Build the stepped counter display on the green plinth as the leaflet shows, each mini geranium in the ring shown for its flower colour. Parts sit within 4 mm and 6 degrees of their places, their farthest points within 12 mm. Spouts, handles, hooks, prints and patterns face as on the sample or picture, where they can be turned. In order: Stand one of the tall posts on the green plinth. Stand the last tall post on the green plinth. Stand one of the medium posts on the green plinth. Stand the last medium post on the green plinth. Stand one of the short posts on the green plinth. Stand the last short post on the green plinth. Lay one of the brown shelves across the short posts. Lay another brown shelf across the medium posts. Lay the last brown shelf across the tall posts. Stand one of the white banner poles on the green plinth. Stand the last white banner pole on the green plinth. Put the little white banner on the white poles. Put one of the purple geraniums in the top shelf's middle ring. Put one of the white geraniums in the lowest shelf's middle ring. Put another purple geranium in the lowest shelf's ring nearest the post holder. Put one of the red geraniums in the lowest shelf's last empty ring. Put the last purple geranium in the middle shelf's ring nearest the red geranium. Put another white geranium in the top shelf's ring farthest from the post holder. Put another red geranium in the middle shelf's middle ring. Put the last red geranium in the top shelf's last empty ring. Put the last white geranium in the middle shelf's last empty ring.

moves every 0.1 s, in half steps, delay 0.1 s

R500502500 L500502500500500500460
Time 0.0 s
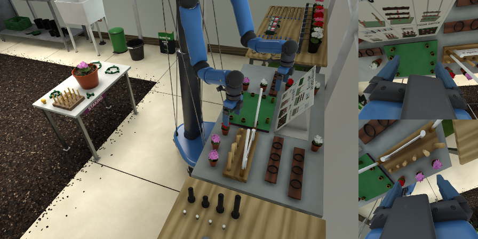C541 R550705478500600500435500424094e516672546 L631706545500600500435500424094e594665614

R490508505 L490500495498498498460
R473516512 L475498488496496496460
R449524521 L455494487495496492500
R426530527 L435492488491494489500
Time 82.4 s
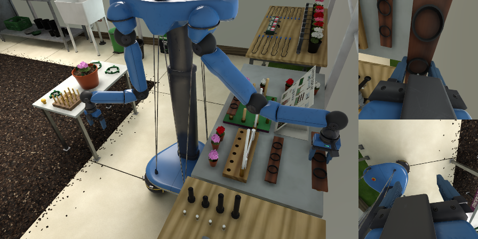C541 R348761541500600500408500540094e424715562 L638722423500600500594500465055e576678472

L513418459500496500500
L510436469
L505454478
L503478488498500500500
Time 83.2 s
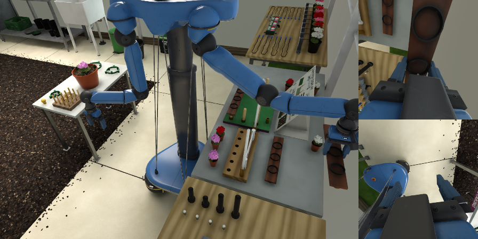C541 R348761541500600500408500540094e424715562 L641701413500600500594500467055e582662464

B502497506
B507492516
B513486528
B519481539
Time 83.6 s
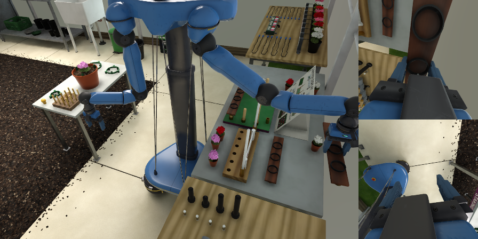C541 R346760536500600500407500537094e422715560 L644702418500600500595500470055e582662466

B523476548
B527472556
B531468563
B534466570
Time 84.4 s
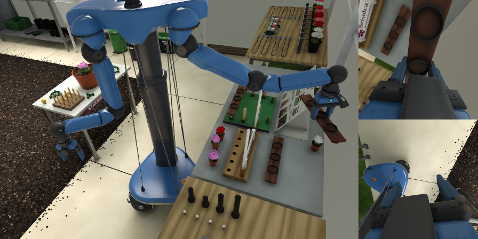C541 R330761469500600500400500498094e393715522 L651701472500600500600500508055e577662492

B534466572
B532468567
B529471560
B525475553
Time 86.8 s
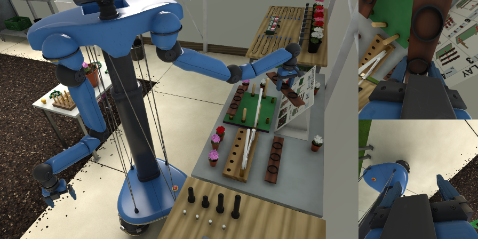C541 R340761407500600500407500464094e380715475 L631708542501600500599499516055e556670525

L452526587500532500500
L446528585502530500500
L439532580502528502500
L433536574500528502500
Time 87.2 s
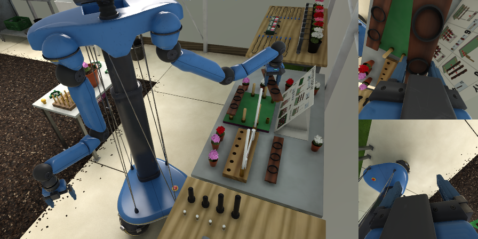C541 R340761407500600500407500464094e380715475 L620714561501600500600499492055e548678534

L432540566500526500500
L432544552500524500500
L435550536500522500500
L449560521502518500500
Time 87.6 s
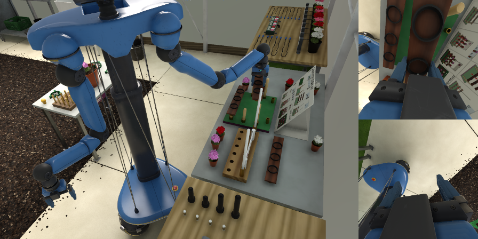C541 R340761407500600500407500464094e380715475 L605723574501600500596499472055e537687540

L463568510502516502500
L482562505500514502500
L494548502500510500500
L498526500
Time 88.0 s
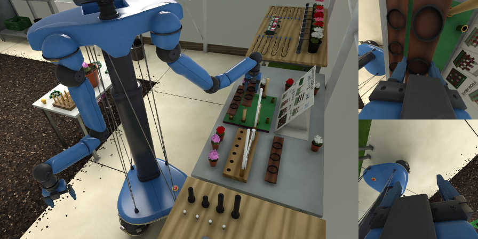C541 R340761407500600500407500464094e380715475 L598737577500600500592500461055e529694539

hold
hold
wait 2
L498510498500502502500
L496520496
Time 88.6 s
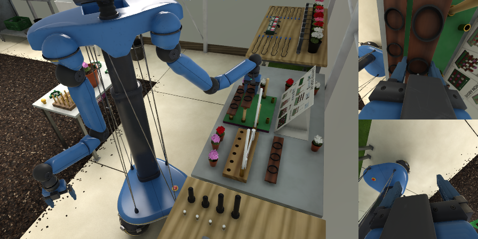C541 R340761407500600500407500464094e380715475 L598739577500600500592500460055e529695538

L498522496
L500522498502500500500
L498522500
L498522500
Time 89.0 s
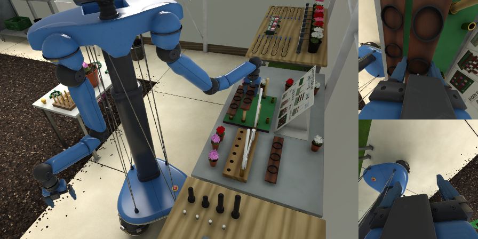C541 R340761407500600500407500464094e380715475 L597743576499600501591501459055e528695538

hold
L500510500
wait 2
L500506500
L500504500500500502517
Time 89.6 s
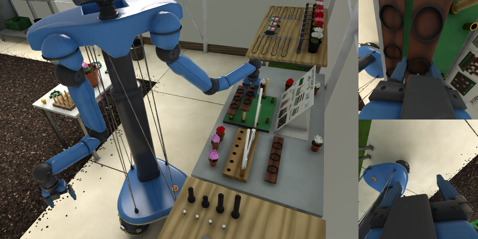C541 R340761407500600500407500464094e380715475 L597744576499600501591501459055e528695537

hold
hold
hold
hold
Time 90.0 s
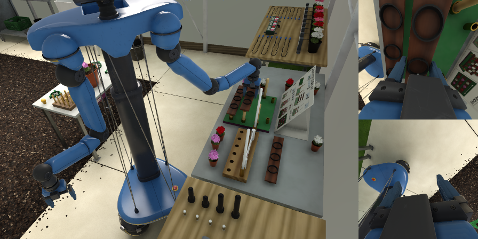C541 R340761407500600500407500464094e380715475 L597745576499600501591502460069e528695537

hold
L500496500
L500478500
L500460500500500498500
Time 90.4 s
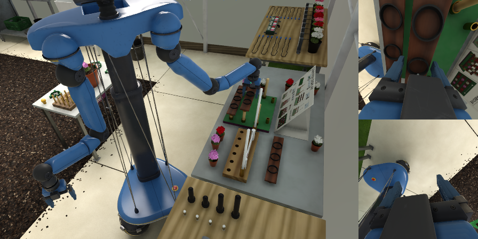C541 R340761407500600500407500464094e380715475 L597744576499600501591502459072e528695537

L496454496502500498500
L491458487506500496503
L480470467512500495500
L468482444518500493500
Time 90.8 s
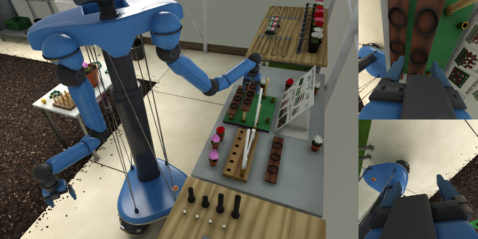C541 R340761407500600500407500464094e380715475 L596734574501600505591501460072e527696536

L457494427523502491500
L449502416523500489500
L446508412521500491500
L448512412518500493500
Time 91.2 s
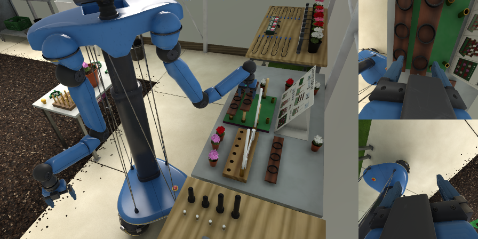C541 R340761407500600500407500464094e380715475 L586732557509597521591501459075e514707523

L450514410514500493500
L452516409512502495500
L460516405508502497500
L468514404506500496500
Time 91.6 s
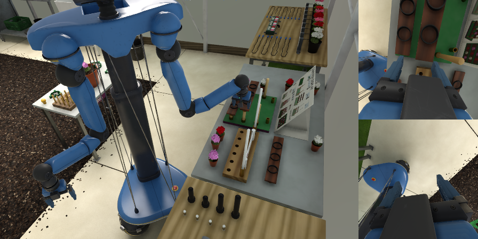C541 R340761407500600500407500464094e380715475 L575734537514594532591501459075e496713513

L482512407
L496512414502500500500
L511510425500500500500
L529510430
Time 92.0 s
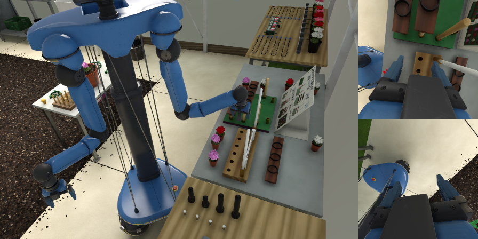C541 R340761407500600500407500464094e380715475 L571736517515592535591501459075e489714509

L547510431496500502500
L559510426492500503500
L567512420490500503500
L572516419488500503500
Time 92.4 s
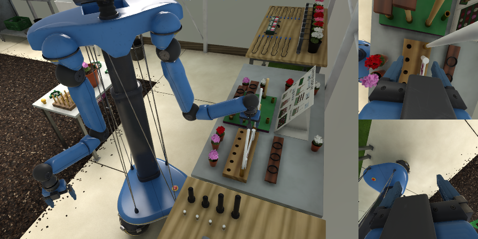C541 R340761407500600500407500464094e380715475 L582738501514594532591501459075e500712504

L572518419486502505500
L572520419484502507500
L571526421479500509500
L567532422475500508500
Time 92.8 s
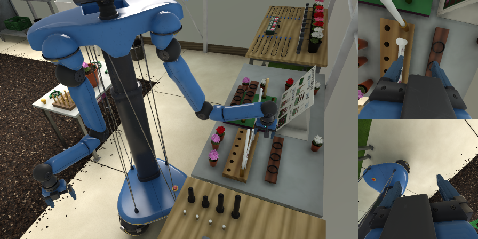C541 R340761407500600500407500464094e380715475 L598742482509597522591501459075e517705497

L559540430475500508500
L548546443478500507500
L530546464482500505500
L515542483484500505500
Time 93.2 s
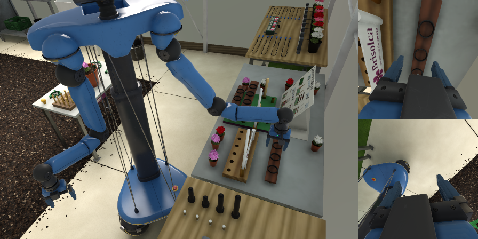C541 R340761407500600500407500464094e380715475 L610751468502600506591500459075e532695491

L506526494
hold
hold
hold
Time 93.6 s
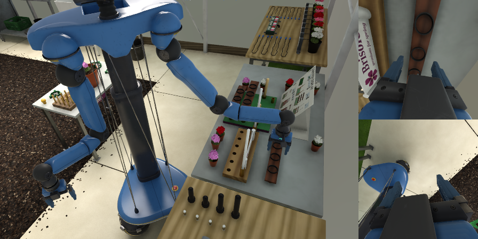C541 R340761407500600500407500464094e380715475 L611755467500600500591500459075e535693492

L500524500
L502546502
L502558502
L502560502500500500460
